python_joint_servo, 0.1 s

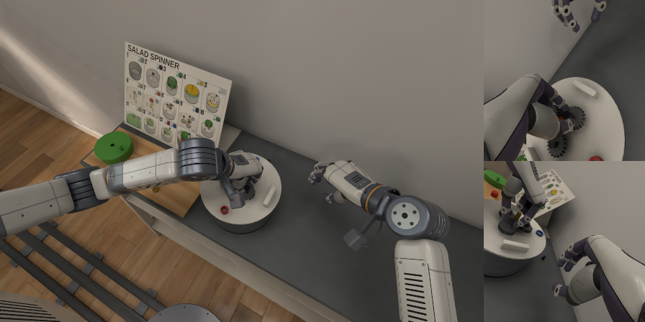R joints 33 46 -27 95 91 -59 -43, 580 -207 198, 17 30 -94, 47 81 35, 27, tips 15 26 124, 24 68 126, 6 68 125, -9 40 66, -21 39 60. L joints 41 12 -54 106 21 -88 36, 516 -41 158, -1 0 -100, -91 42 1, 4, tips 15 -33 124, 16 -58 125, 7 -45 63, -10 -43 56, -22 -42 51. Torso joints 811. Base. Camera 241 -194 753, 47 29 -83, 49 -87 -2
right.servo_j([0.568, 0.807, -0.476, 1.655, 1.581, -1.028, -0.748])
right.gripper.move(0.027)
right.move_thumb(0.015, 0.026, 0.124)
right.move_index(0.024, 0.068, 0.126)
right.move_middle(0.006, 0.068, 0.125)
right.move_ring(-0.009, 0.040, 0.066)
right.move_little(-0.021, 0.039, 0.060)
left.servo_j([0.708, 0.206, -0.936, 1.842, 0.370, -1.528, 0.627])
left.gripper.move(0.004)
left.move_thumb(0.015, -0.033, 0.124)
left.move_index(0.016, -0.058, 0.125)
left.move_middle(0.007, -0.045, 0.063)
left.move_ring(-0.010, -0.043, 0.056)
left.move_little(-0.022, -0.042, 0.051)
torso.move(0.811)
base.move(0.000, 0.000, 0.000)

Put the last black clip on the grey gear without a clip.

right.gripper.move(0.026)
right.move_thumb(0.015, 0.025, 0.124)
right.move_middle(0.006, 0.068, 0.126)
left.servo_j([0.699, 0.208, -0.941, 1.833, 0.362, -1.512, 0.626])
left.gripper.move(0.000)
left.move_thumb(0.016, -0.046, 0.120)
left.move_index(0.018, -0.045, 0.121)
left.move_middle(0.006, -0.045, 0.063)
left.move_little(-0.021, -0.041, 0.051)
